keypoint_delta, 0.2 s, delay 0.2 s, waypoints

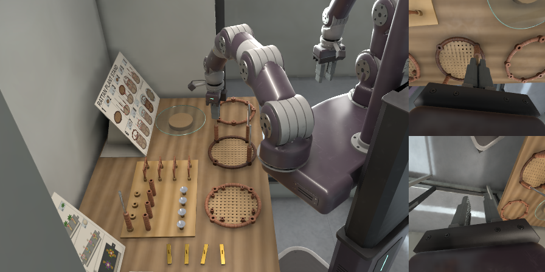R 395 701 1160, -1 100 0, -95 0 -30, 30. L 1 865 1184, 0 100 0, 26 0 96, 7. Base. Camera 1010, -3 63 77, 100 5 0

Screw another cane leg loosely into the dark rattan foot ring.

R499500500 L500503499529499500471499501 B500500500
